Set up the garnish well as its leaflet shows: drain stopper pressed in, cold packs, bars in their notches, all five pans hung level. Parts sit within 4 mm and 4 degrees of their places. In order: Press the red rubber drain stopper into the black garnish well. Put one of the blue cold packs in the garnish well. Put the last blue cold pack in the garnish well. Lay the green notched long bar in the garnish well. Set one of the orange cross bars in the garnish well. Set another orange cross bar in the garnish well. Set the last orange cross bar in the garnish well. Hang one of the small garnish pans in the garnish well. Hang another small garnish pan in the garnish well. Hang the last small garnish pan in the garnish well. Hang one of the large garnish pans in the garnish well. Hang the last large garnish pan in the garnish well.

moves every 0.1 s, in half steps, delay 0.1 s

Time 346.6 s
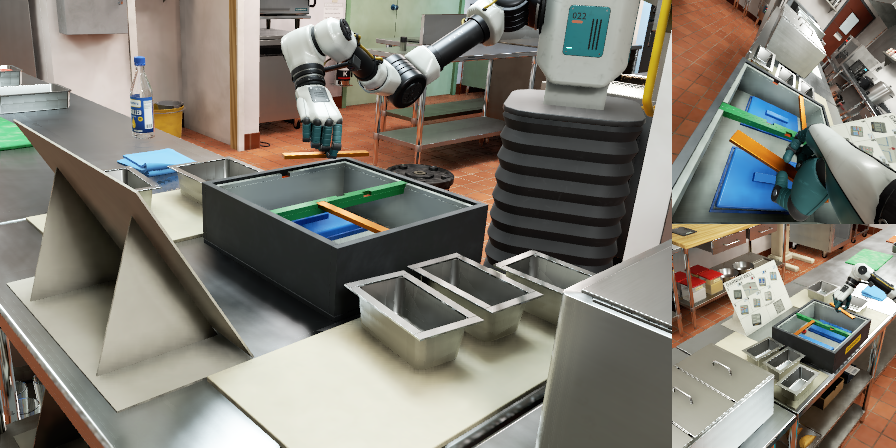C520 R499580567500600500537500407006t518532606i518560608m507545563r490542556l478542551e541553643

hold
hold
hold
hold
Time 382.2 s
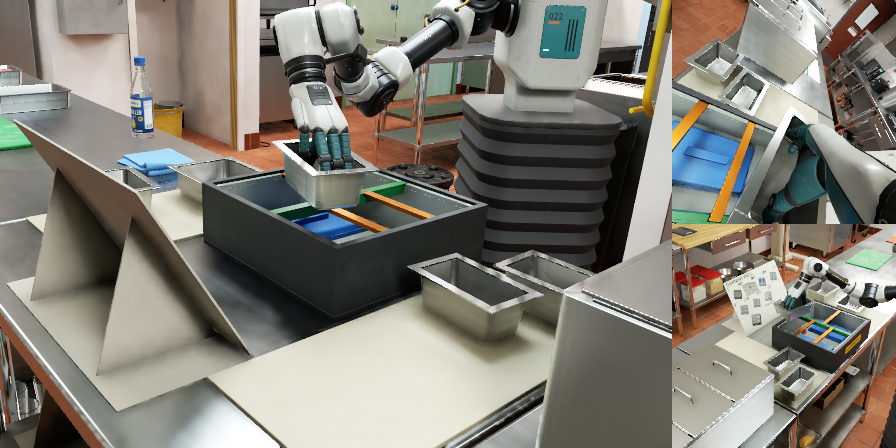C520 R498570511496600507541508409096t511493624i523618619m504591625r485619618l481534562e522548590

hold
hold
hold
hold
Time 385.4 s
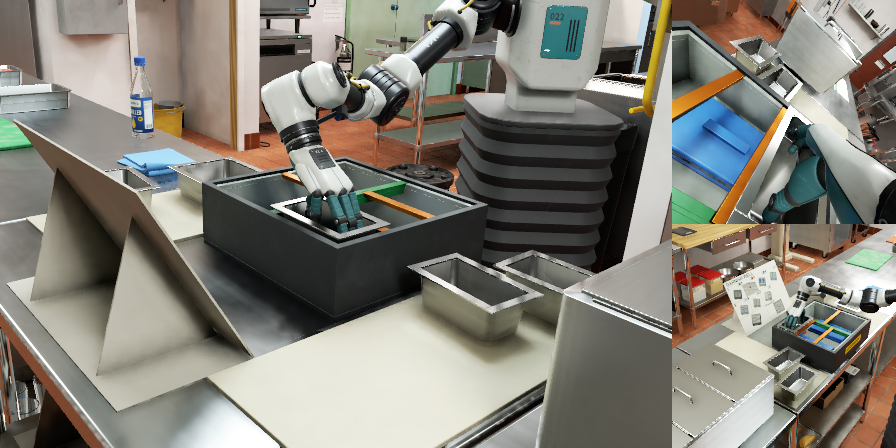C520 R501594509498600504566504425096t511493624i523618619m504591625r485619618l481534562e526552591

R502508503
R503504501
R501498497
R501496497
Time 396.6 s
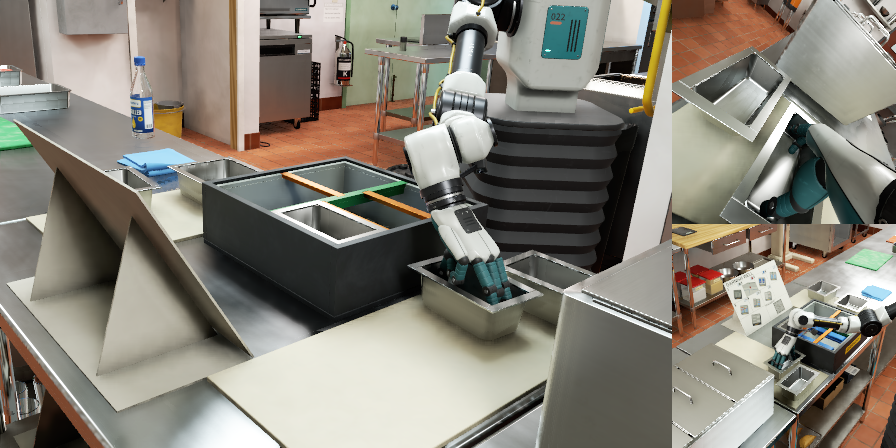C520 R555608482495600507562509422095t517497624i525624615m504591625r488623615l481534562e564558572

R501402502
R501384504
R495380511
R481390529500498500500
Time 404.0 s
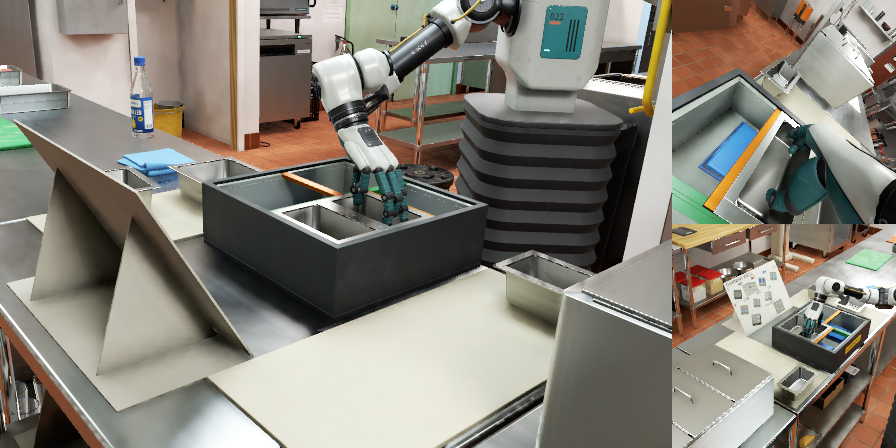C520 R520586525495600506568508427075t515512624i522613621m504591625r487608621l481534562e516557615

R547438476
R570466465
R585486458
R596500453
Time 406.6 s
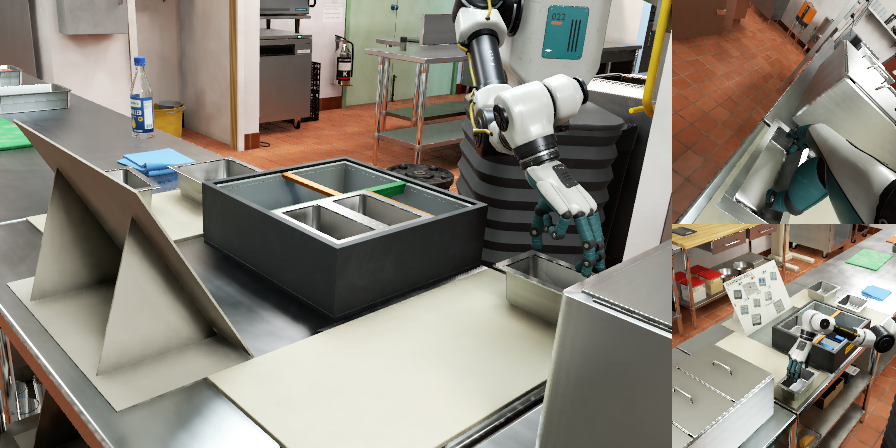C520 R590592489494600507569509428075t515512624i522613621m504591625r487608621l481534562e586565576

R503542501
R503542501
R501540502
R501538502498500501500
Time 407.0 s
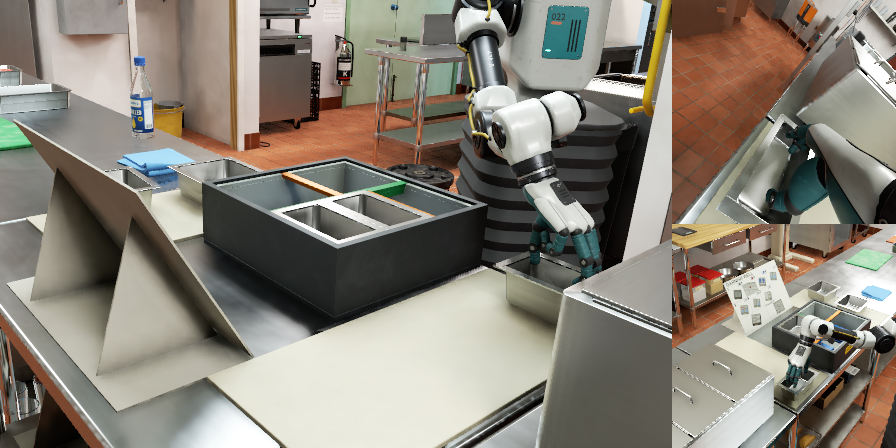C520 R590599489494600507569509428075t515512624i522613621m504591625r487608621l481534562e585566577

R504534502
R504530502
R504516502
R501504502
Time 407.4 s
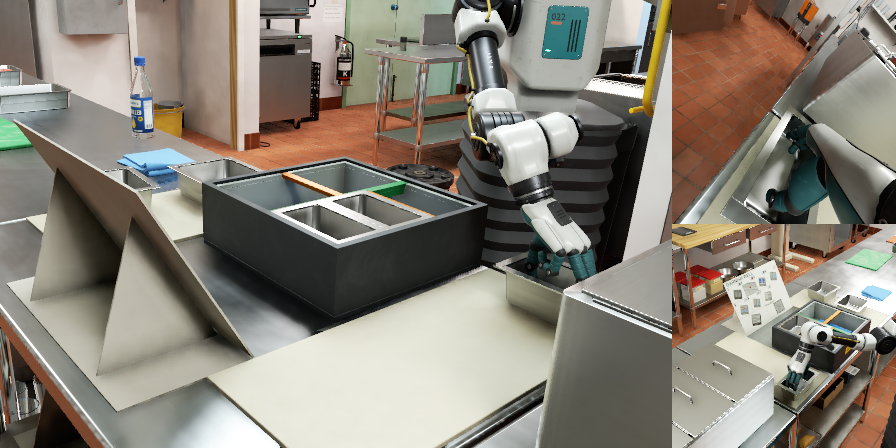C520 R590607489494600506569509428075t515512624i522613621m504591625r487608621l481534562e585568578

R501498502
hold
hold
Rt500482500i502513493r498516493
Rt501480500i503511494r498518492
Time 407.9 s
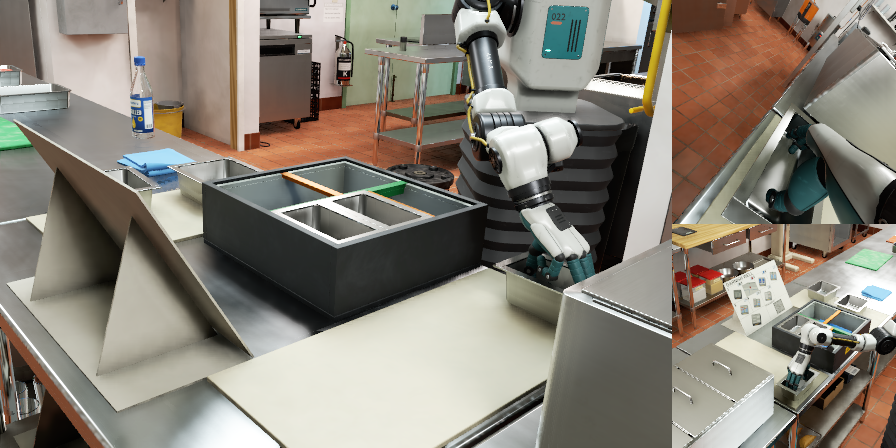C520 R590608489494600506569509428075t515512624i522613621m504591625r487609621l481534562e585568579

Rt500480499i502510494r498516492
Rt500487497i502508494
Rt500479493i501508494r499508495
Rt501470487i501508494r499512492
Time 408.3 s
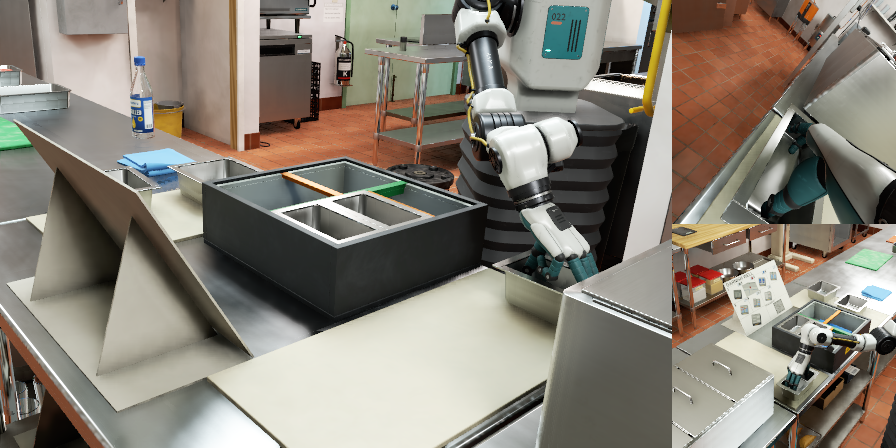C520 R590608488494600506569509428094t515498626i524624615m504591625r486623615l481534562e585568579

Rt503467485i502510492r499515489
Rt505468486i501511491r498516488
Rt508468485i501514489
Rt510468484i500516488r497516488
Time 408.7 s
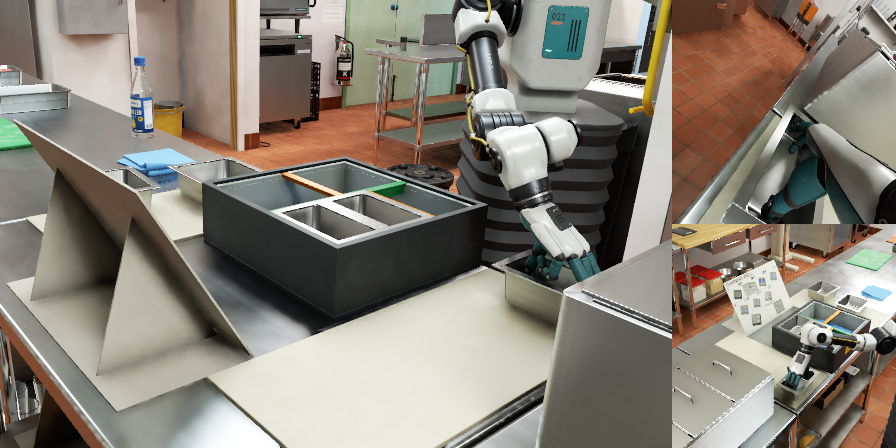C520 R590608488494600506568508428095t514496625i525623614m504591625r486622615l481534562e585568579

hold
hold
hold
hold
hold
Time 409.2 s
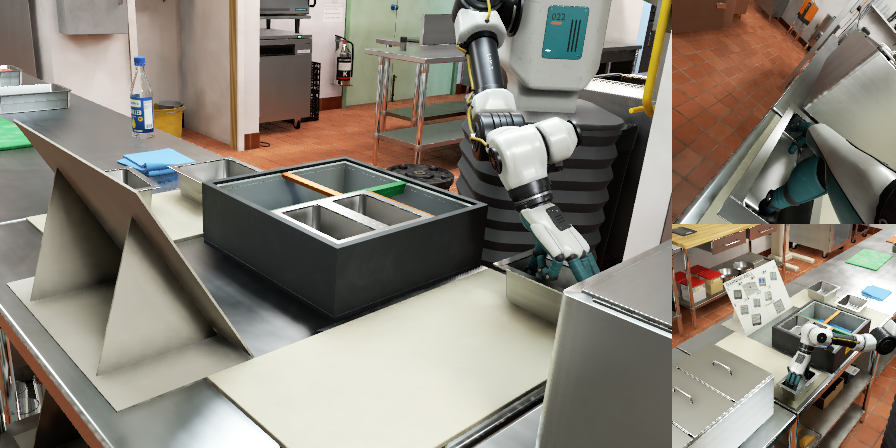C520 R590608489494600506569508428094t519498626i525624614m504591625r486622615l481534562e585568579

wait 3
R502484503
R502470503
R501446502
R501422502
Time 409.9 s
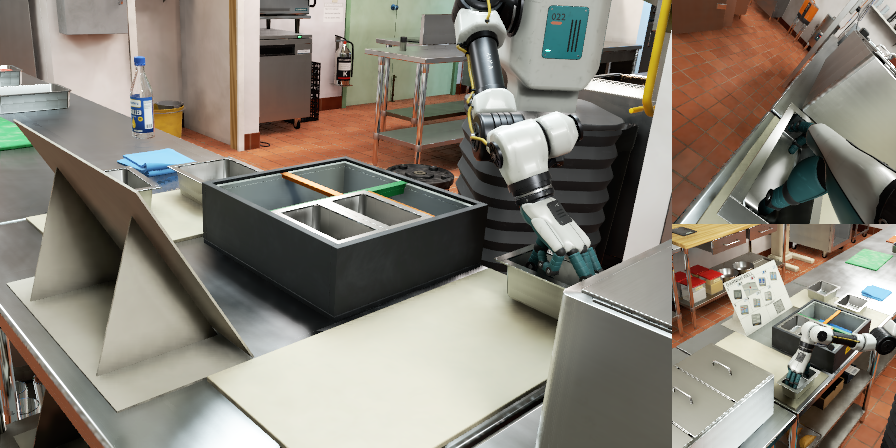C520 R590605489494600506569509428094t519498626i525624614m504591625r486622615l481534562e585568579

R501400502
R501388502
R501384502
R503390501
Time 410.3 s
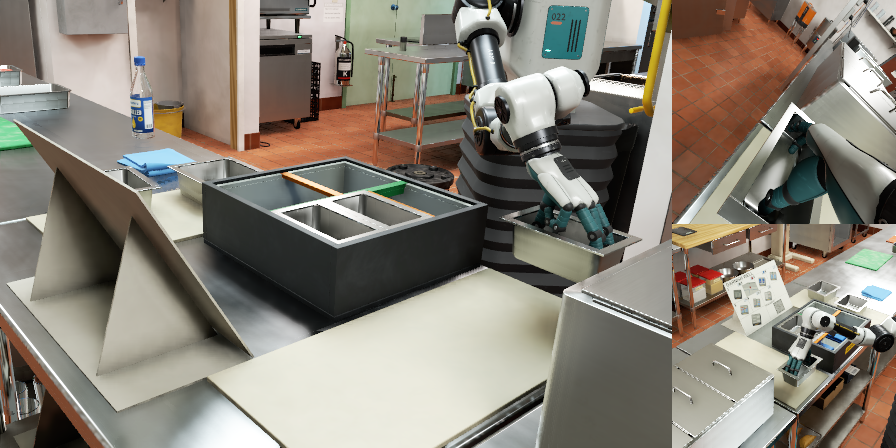C520 R589586489494600506569508428094t519498626i525624614m504591625r486622615l481534562e586564575

R503410501
R501436502
R501464502
hold
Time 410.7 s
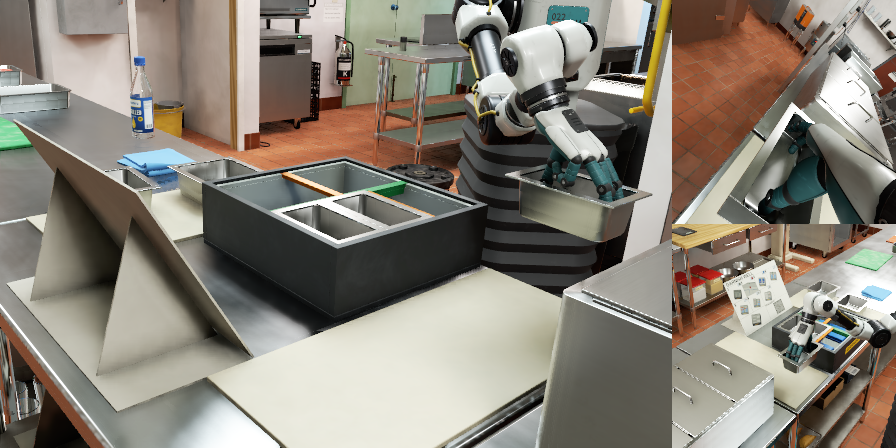C520 R589570488494600506569508428094t519498626i525624614m504591625r486622615l481534562e586558570

R502494503
R502496503
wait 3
B499500499
B493500491
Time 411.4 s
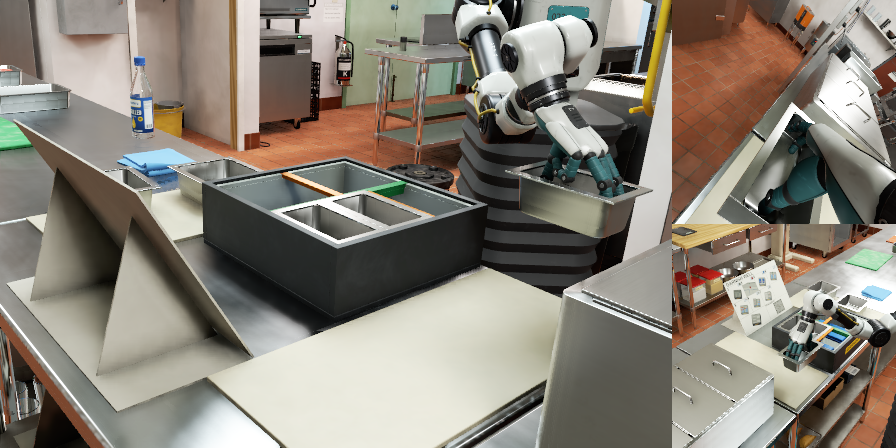C520 R589570488494600506569509428094t519498626i525624614m504591625r486622615l481534562e586557569

B482501475
B469502458
B459502446
B452503437
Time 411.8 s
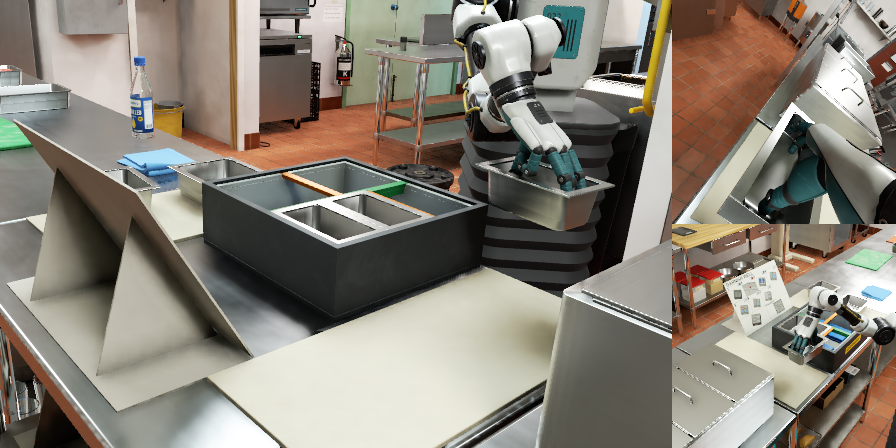C520 R577570501494600507562509422094t519498626i525624614m504591625r486622615l481534562e582557580

B450503433
B452503436
B459503445
B468502457
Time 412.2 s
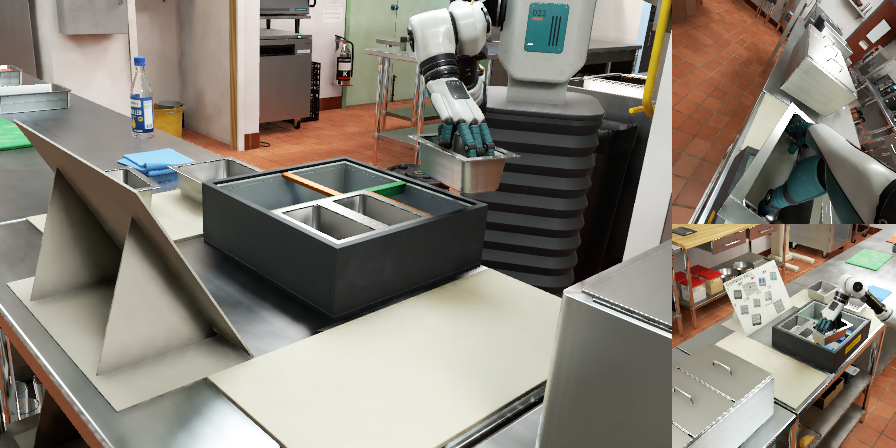C520 R554569536496600507546508411094t519498626i525624614m504591625r486622615l481534562e573557610

B480501473
B493501490
hold
hold
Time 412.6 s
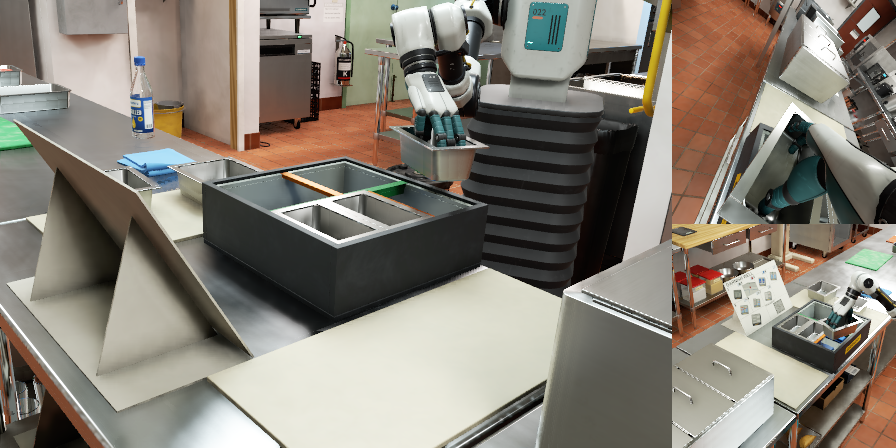C520 R548569547496600507540508409094t519498626i525624614m504591625r486622615l481534562e572557624

hold
hold
hold
hold
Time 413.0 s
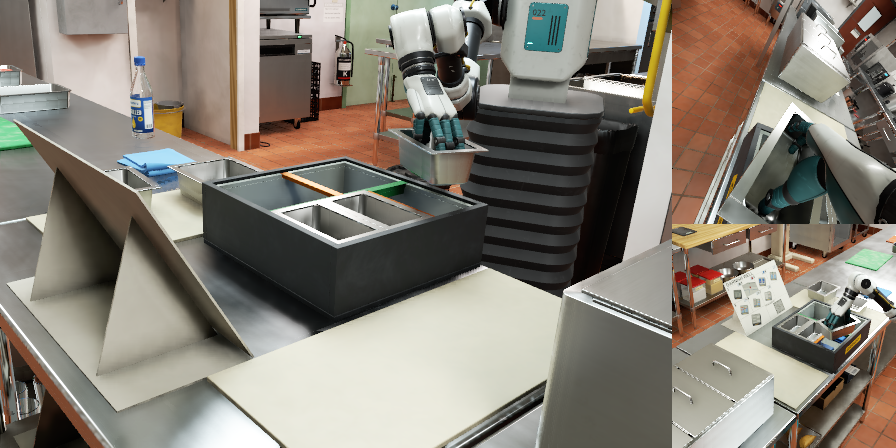C520 R547570546496600508540509409094t519498626i525624614m504591625r486622615l481534562e572557623

hold
hold
hold
hold
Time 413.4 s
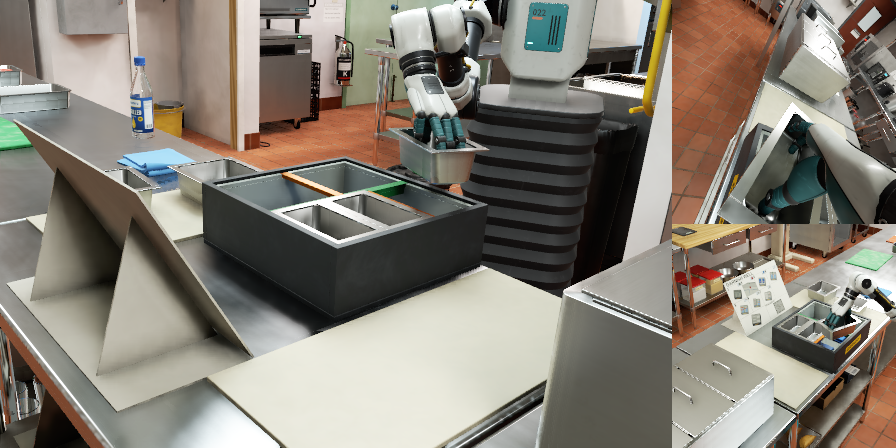C520 R547570546496600508540509409094t519498626i525624614m504591625r486622615l481534562e572557623

R498498501498492501500
R492502498498482501500
R484508494499470503500
R480512492499464503500
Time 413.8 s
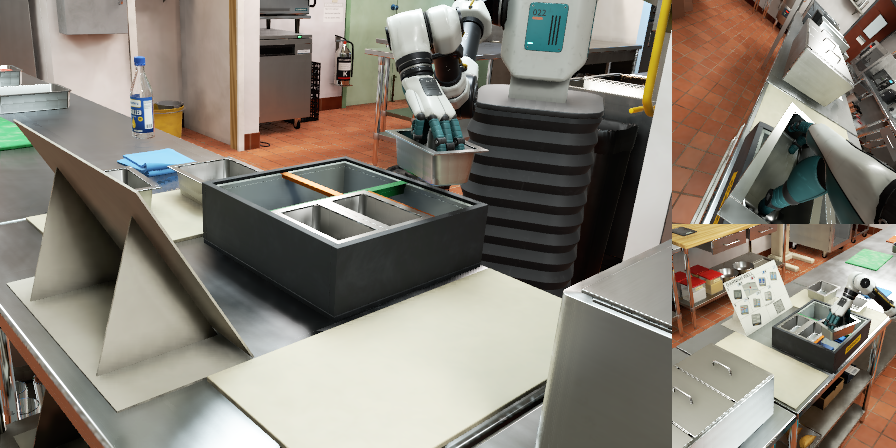C520 R546571546495600507547508412094t519498626i525624614m504591625r486622615l481534562e570556623

R480526492497462502500
R482540491497464502500
R489564495498476501500
R496580498498488501500
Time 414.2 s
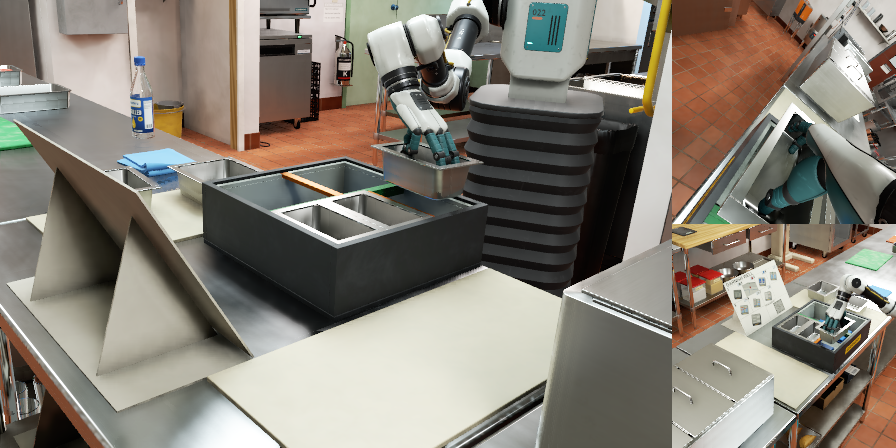C520 R541578543492600505567509427094t519498626i525624614m504591625r486622615l481534562e565552622

R501576502498496501500
R501556502
R504526502
R504508502
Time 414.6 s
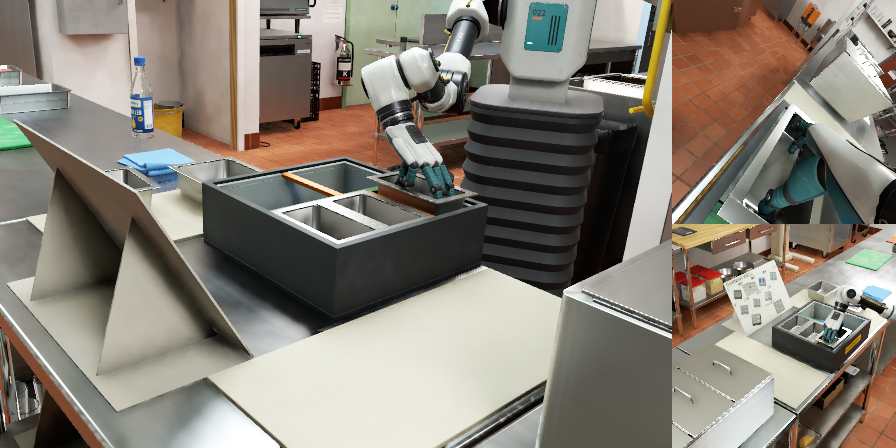C520 R541592543492600504570509429094t519498626i525624614m504591625r486622615l481534562e564554624

hold
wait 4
R501496502
R501500502
R501504502
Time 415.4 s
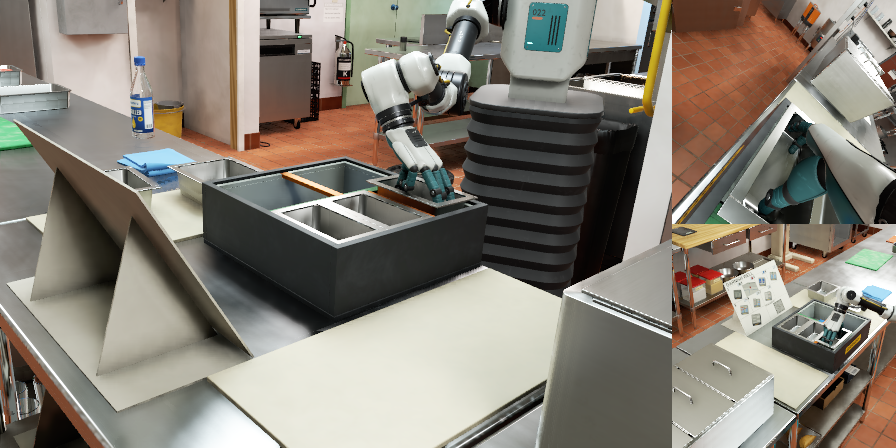C520 R541593543492600504570508429094t519498626i525624614m504591625r486622615l481534562e565555624

R501508502
R502508503
R502508503
R504504502502500499500
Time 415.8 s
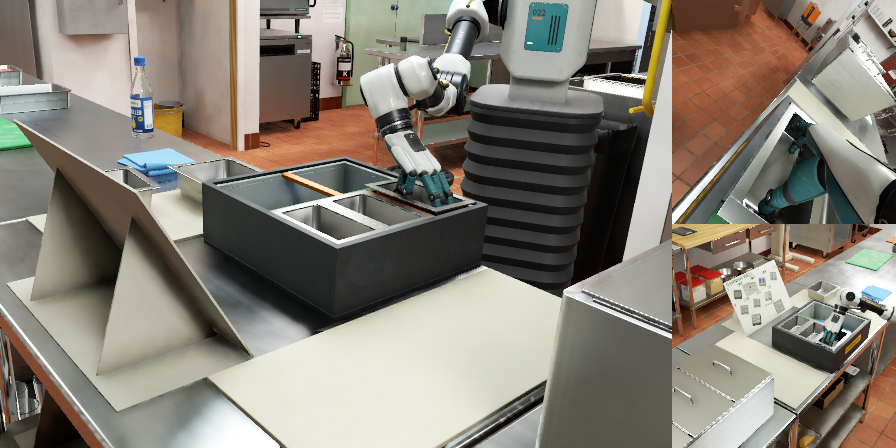C520 R541595543492600504570508429094t519498626i525624614m504591625r486622615l481534562e564555624

R507502503
R509498503
R509498503502500499500
R507498503502500496500
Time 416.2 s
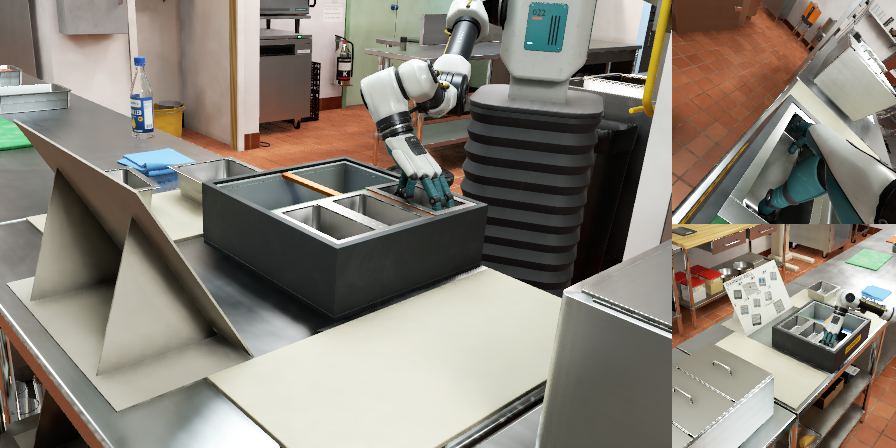C520 R541596544492600505570509429094t519498626i525624614m504591625r486622615l481534562e565555624

R504500502502500496500t494481494i501515488r499507497
R504500502t491480493i500515488r498508496
Rt490479492i500515488r498508496
Rt492477491i500515488r498511493
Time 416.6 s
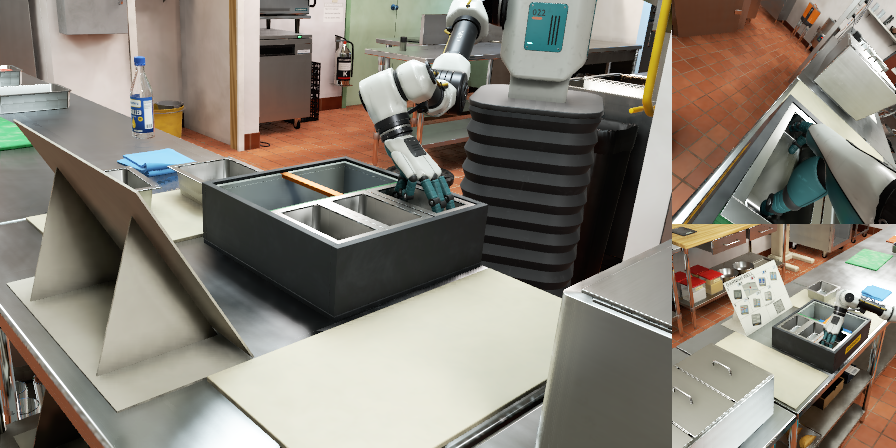C520 R541597544494600506569509429094t515498626i524625613m504591625r485624615l481534562e564554624

R503500498500498500500t495475490r500513491
R503500498t499471489i503515488r501516488
hold
hold
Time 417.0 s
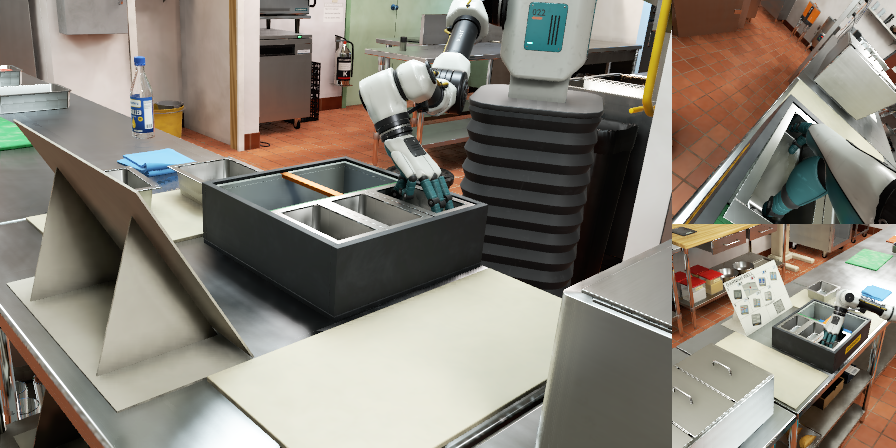C520 R541597544494600507569509428094t513499625i524625614m504591625r485625615l481534562e564554624

hold
Rt499480493i501511491r500505496
Rt500489497i498500500m500495500r501494502
Rt502505499i497493505r502486506
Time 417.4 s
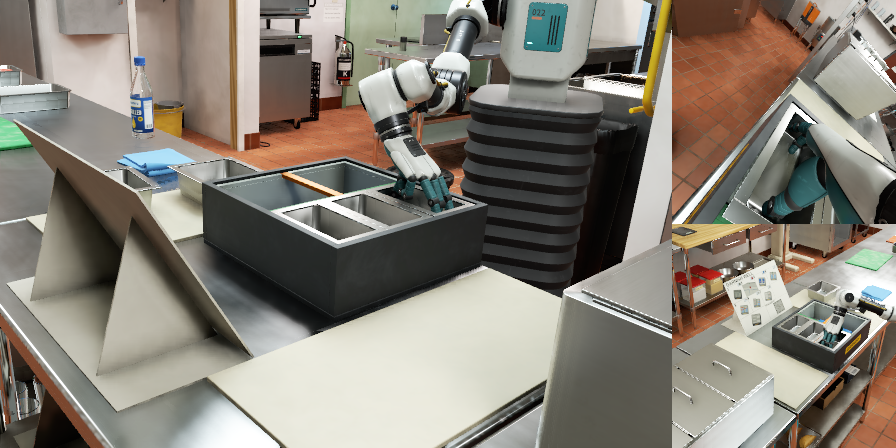C520 R541597544494600506569509428094t514498625i525625614m504590625r485624615l481534562e564554624

Rt501506499i498495504r502488506
Rt502508499r501491504
Rt501501499i499497501
Ri499498501
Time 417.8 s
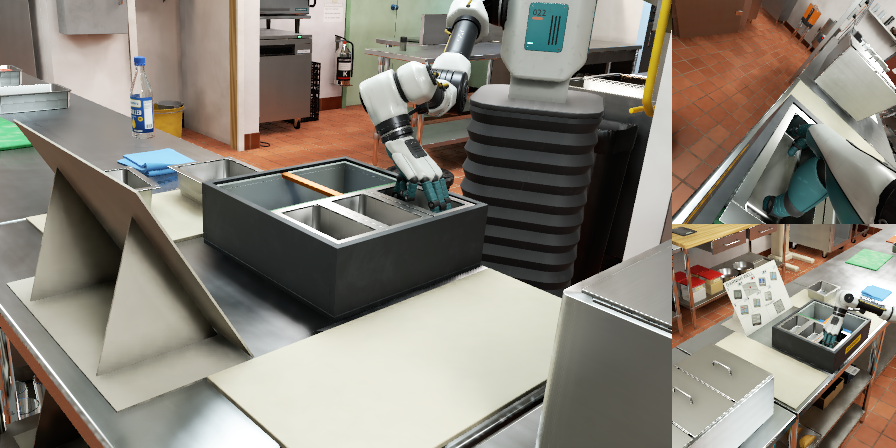C520 R542597543494600506570508429083t516504624i522619618m504586625r487611620l481534562e564554624

hold
hold
hold
hold
Rt500507500i500487506r500490502
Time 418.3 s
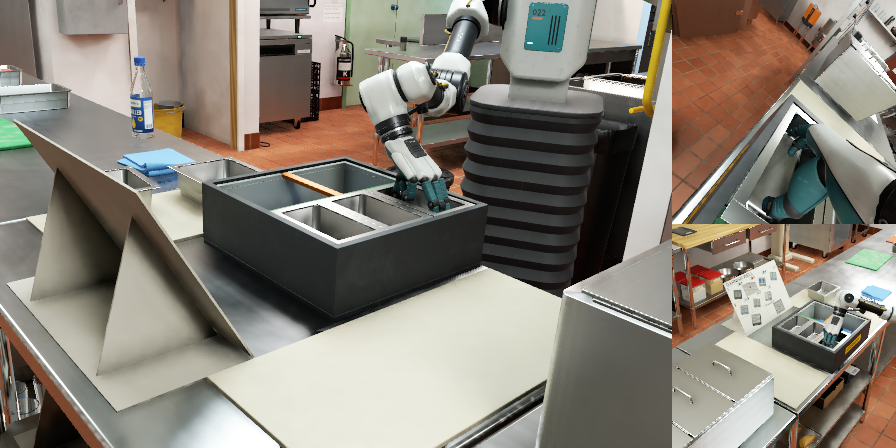C520 R542597544494600506570508429084t516502624i521617619m504586625r487610621l481534562e564554624

Ri500485506
Ri500488504r500491501
Ri500496501r500493500
Ri500495501r500495499
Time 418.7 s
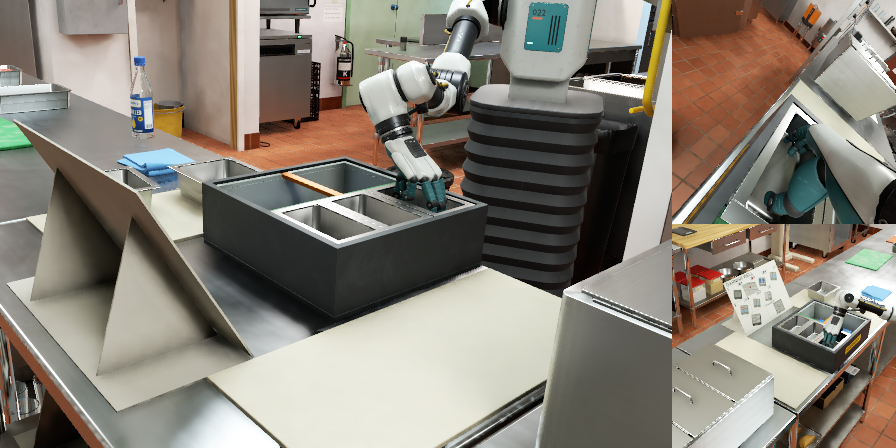C520 R542597544494600506570508429071t516509624i521603625m504586625r487600622l481534562e564554624

Ri500493501
hold
Ri500495500
Ri500498500
hold
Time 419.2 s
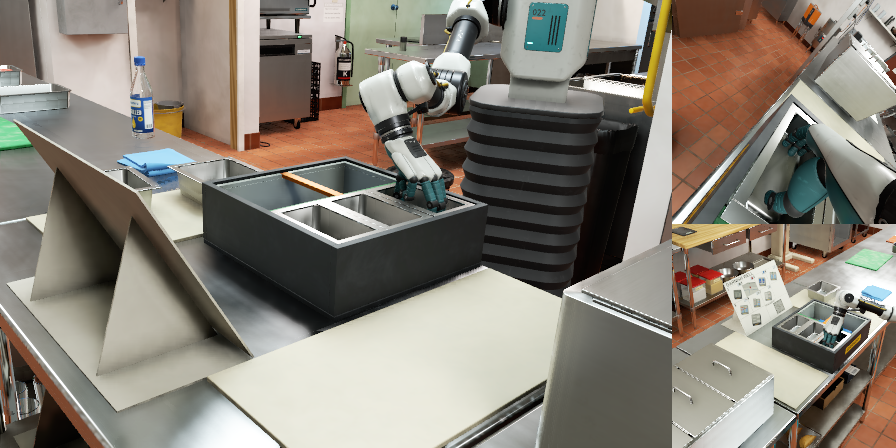C520 R542597544494600506570508429066t516509624i521595625m504586625r487595621l481534562e564554624

hold
R503468501
R503438501
R501418502
R501422504500502500500
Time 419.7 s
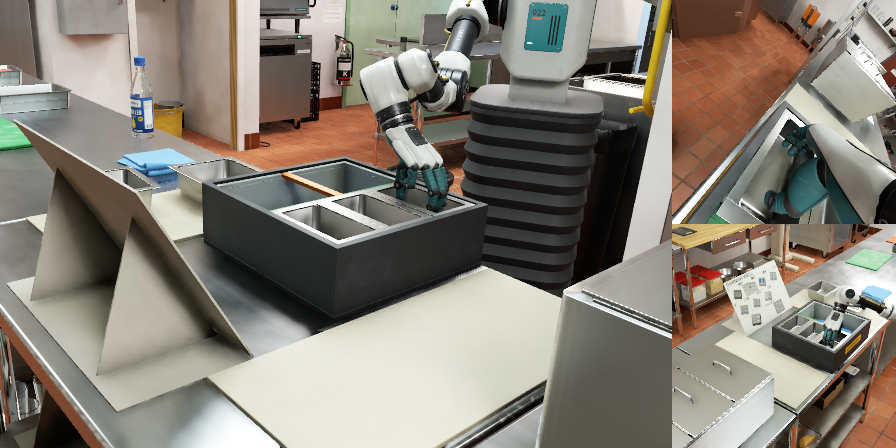C520 R542590543494600506570508429066t516509624i521595625m504586625r487595621l481534562e564553623

R489438512500506500500
R474462522500514500500
R451482538502524499500
R433490547502532499500
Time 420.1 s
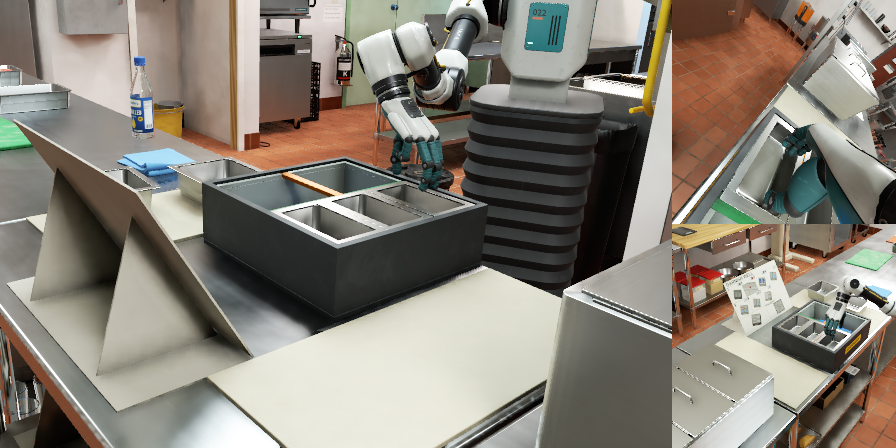C520 R538580546495600506565508425066t516509624i521595625m504586625r487595621l481534562e562552623

R421494558500536500500
R416496561500540500500
R412494563499542498500
R414494562499542498500
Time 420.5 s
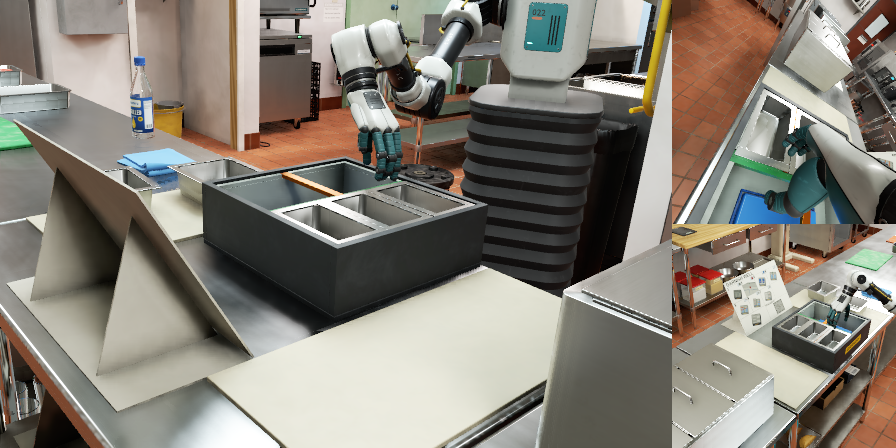C520 R521579558497600508543508410066t516509624i521595625m504586625r487595621l481534562e553558633

R413494565500542500500
R412494563498542501500
R412494563498542501500
R414494562500542500500
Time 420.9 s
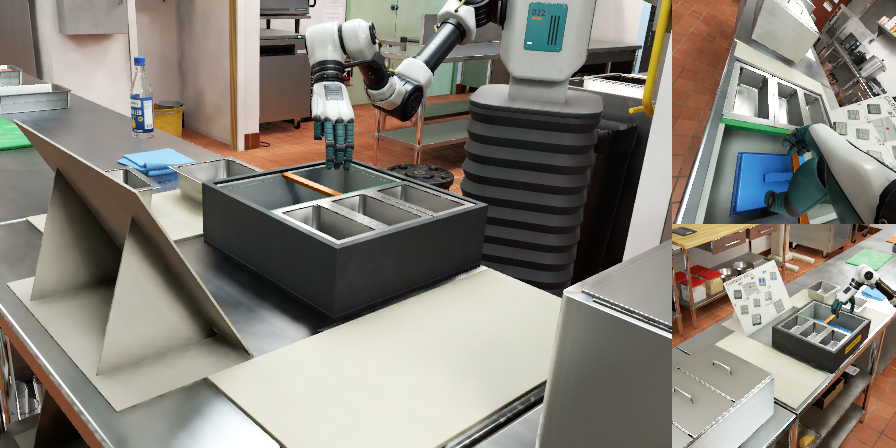C520 R503579570499600507516507401066t516509624i521595625m504586625r487595621l481534562e541562646

R414494562500542500500
R414494562500542500500
R415494564498542501500
R411494564499542503500
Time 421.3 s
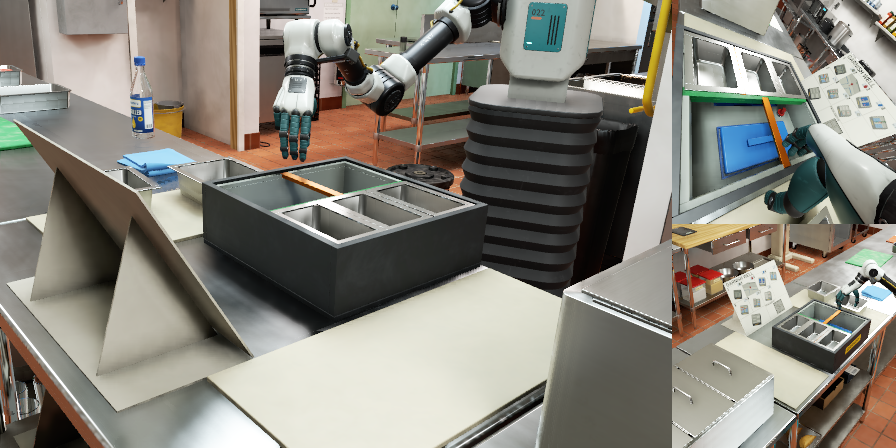C520 R485578582502600507486507401066t516509624i521595625m504586625r487595621l481534562e532561659

R411494564499542503500
R412494563500542500500
R413494565500542500500
R413494565499542503500
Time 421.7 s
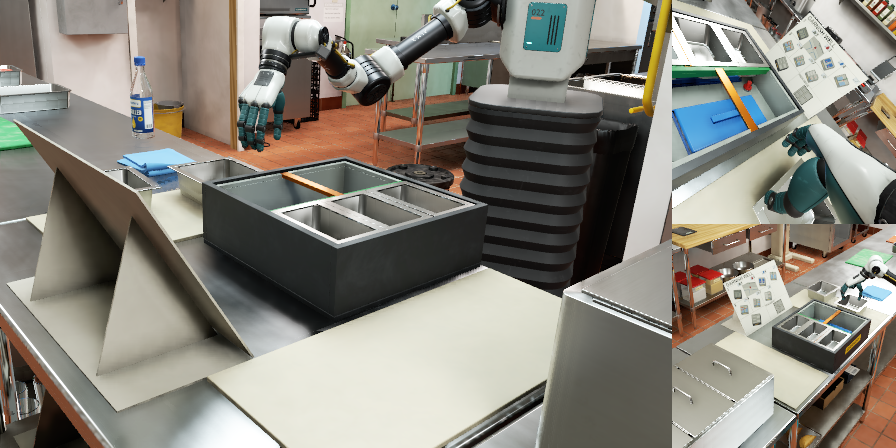C520 R467578595504600505458506409066t516509624i521595625m504586625r487595621l481534562e524557670

R413500565499542503500
R416512561499540503500
R431540551501534502500
R449566539501526502500
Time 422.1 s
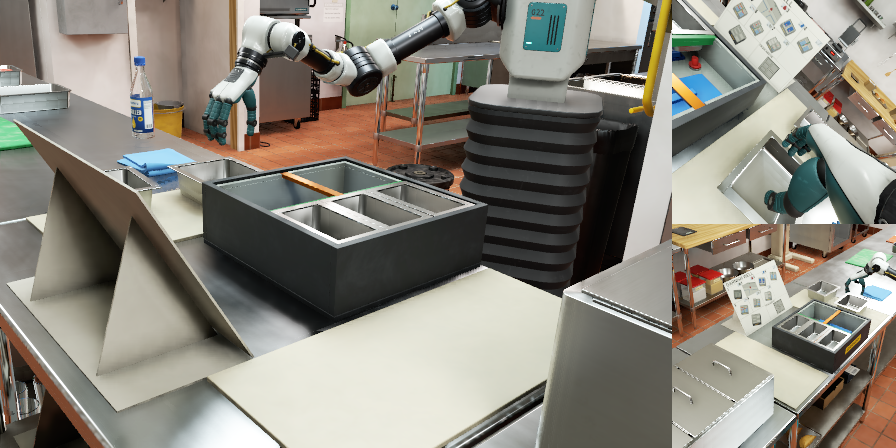C520 R450580607504600504435506424066t516509624i521595625m504586625r487595621l481534562e519552677

R472572523500516500500
R492558510
R502532503
hold
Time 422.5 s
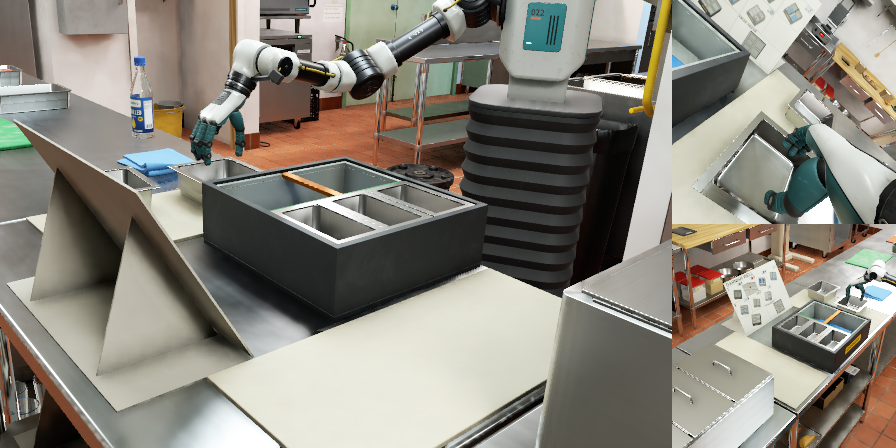C520 R444593611505600504428506431066t516509624i521595625m504586625r487595621l481534562e521554677

hold
hold
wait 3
R501514494499500503500
R501534490
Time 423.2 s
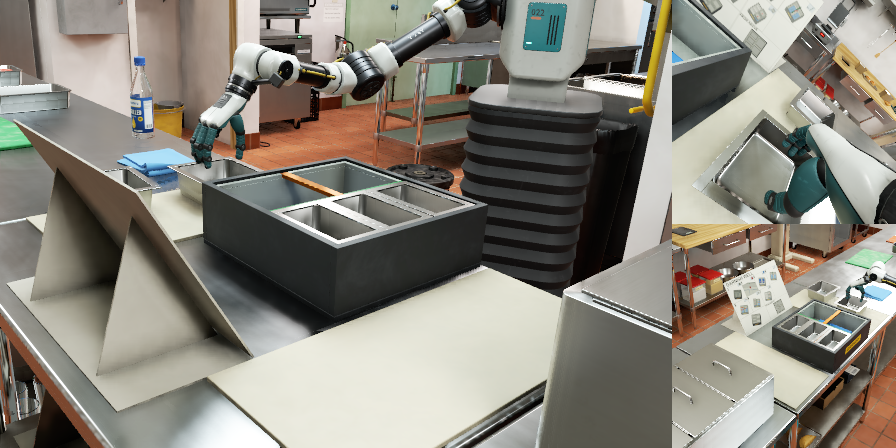C520 R444593611504600504428506431066t516509624i521595625m504586625r487595621l481534562e521555677

R502546492499500503500
R502544496
R504540499498500501500
R504536499
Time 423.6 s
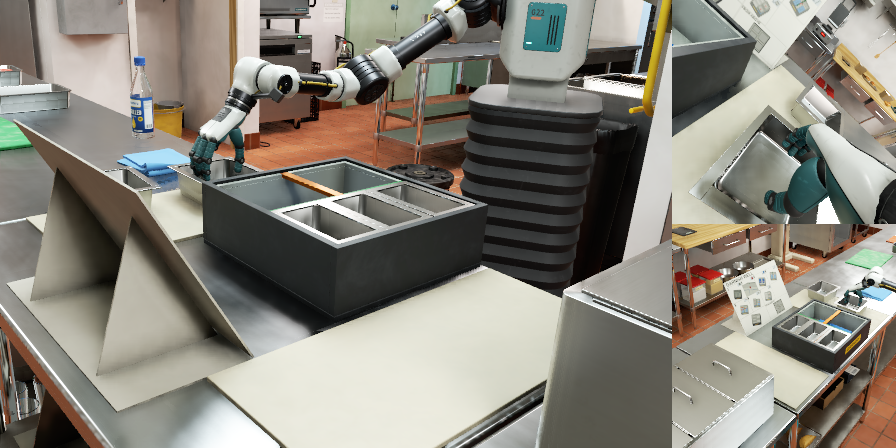C520 R443602610503600503428504431066t516509624i521595625m504586625r487595621l481534562e523557674

R504522502
hold
hold
hold
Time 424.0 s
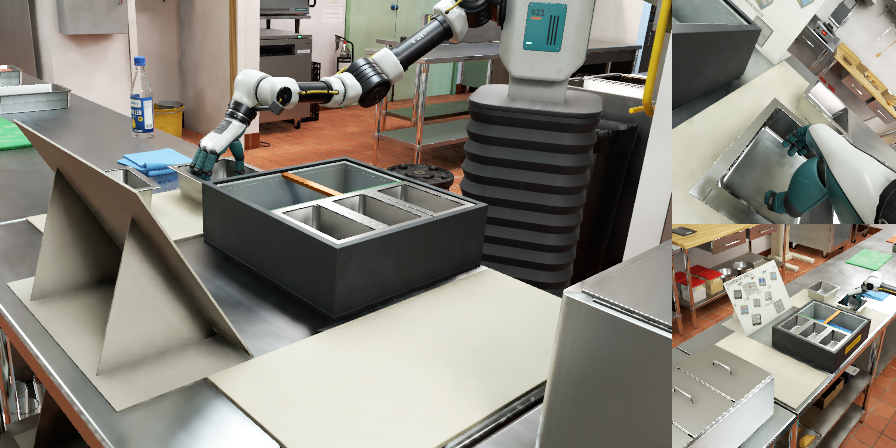C520 R443607609503600503428504431066t516509624i521595625m504586625r487595621l481534562e525558673

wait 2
Rt498487500i500507499r500510499
Rt497482500i502519495
Rt497482499i502519494r500509499
Rt497484497i501518493r500506500
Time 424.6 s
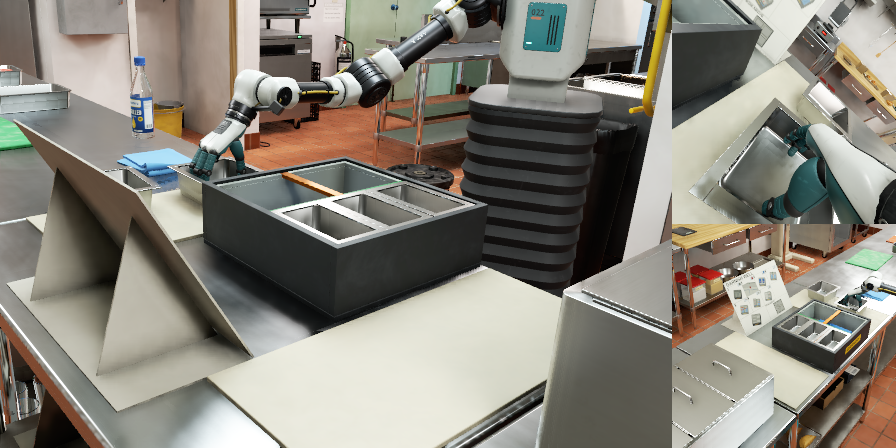C520 R444607609503600503428504431085t514496625i522607623m504586625r487604621l481534562e525559673

Rt496479492i501517491r500506500
Rt495475489i501517491r500507499
Rt494475489i501517491r500509497
Rt496473488r499512496
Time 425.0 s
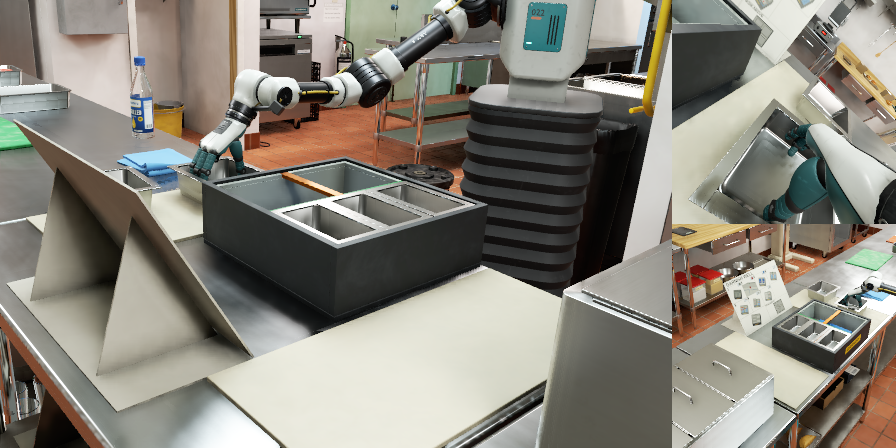C520 R444607609503600503428504431087t510495624i522609622m504586625r487608622l481534562e525559673

Rt494474488r499514494
Rt491474487r499515493
hold
hold
